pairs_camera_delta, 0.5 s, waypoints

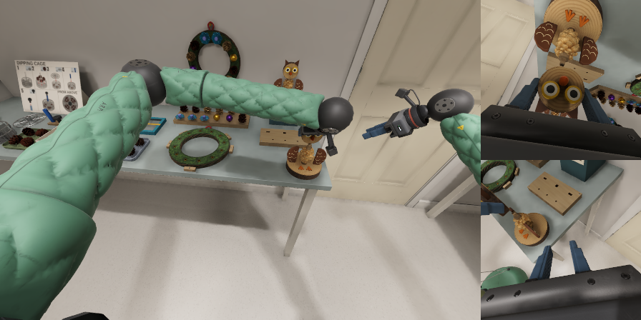R 468 -98 696, -48 24 84, 69 -49 54, 32. L 260 -98 692, 11 8 99, -99 1 11, 74. Base. Camera 586, -1 -74 -67

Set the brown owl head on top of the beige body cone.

R: position x=-1 y=+0 z=+0 | L: position x=+7 y=+7 z=+3 rotation rx=+2.1 ry=+0.8 rz=+5.7 grip=-15 | base forward=+0 left=+0 turn_left=+0.0
